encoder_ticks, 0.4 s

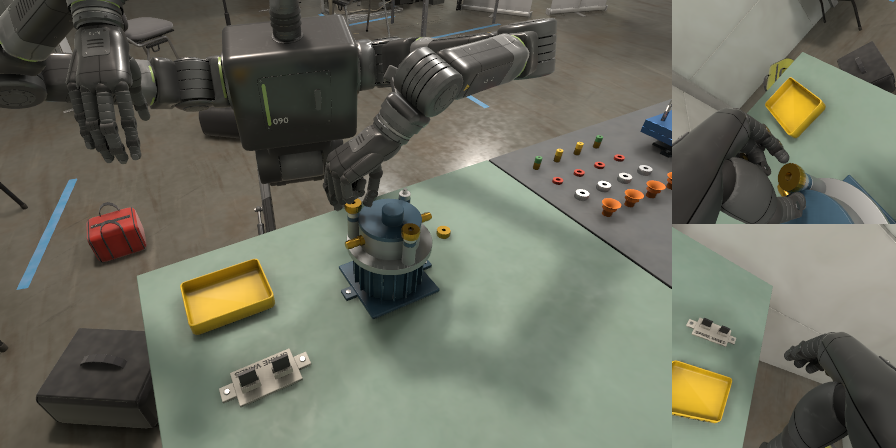R joints 135 58 -76 111 -86 102 -127, 434 -250 1130, 0 0 -100, 100 0 0, 96, tips 15 -12 123, 21 106 124, 4 106 125, -13 107 122, -28 104 102. L joints -60 143 85 95 127 -65 -35, 480 52 982, 0 -1 -100, -1 100 -1, 20, tips 15 -22 125, 15 -71 125, 6 -43 73, -10 -41 63, -22 -40 57. Torso joints 175. Base. Camera 1037 -51 1417, -76 10 -65, 17 98 -5
3588,2705,1180,3310,1065,3207,608,96,15,-12,123,21,106,124,4,106,125,-13,107,122,-28,104,102,1369,3677,3021,3126,3495,1313,1651,20,15,-22,125,15,-71,125,6,-43,73,-10,-41,63,-22,-40,57,175,0,0,2048

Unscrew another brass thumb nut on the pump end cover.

3587,2705,1180,3311,1065,3206,608,96,15,-12,123,21,106,124,4,106,125,-13,107,122,-28,104,102,1378,3677,3008,3132,3487,1326,1675,0,15,-33,125,15,-60,125,6,-43,74,-10,-41,65,-21,-40,59,176,0,0,2048
